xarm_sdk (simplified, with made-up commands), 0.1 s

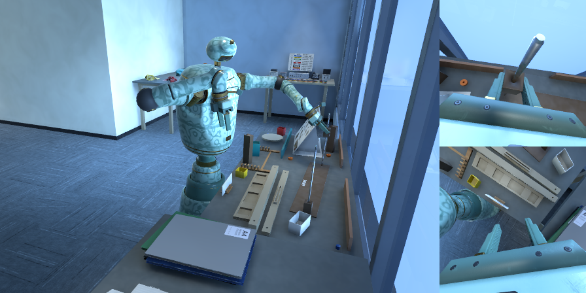R 320 -340 381, 10 16 -98, 84 -55 0, 51. L 623 342 233, 74 9 -66, 11 -99 0, 34. Base. Camera 927 -1416 744, -47 81 -35, 86 51 2
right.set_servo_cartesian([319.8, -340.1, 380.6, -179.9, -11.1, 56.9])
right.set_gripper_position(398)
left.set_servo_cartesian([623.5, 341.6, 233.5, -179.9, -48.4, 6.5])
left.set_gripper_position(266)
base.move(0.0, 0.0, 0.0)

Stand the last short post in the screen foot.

right.set_servo_cartesian([319.7, -340.2, 380.5, -179.9, -11.1, 56.9])
left.set_servo_cartesian([622.9, 341.3, 192.4, -179.9, -48.5, 6.5])
left.set_gripper_position(2)
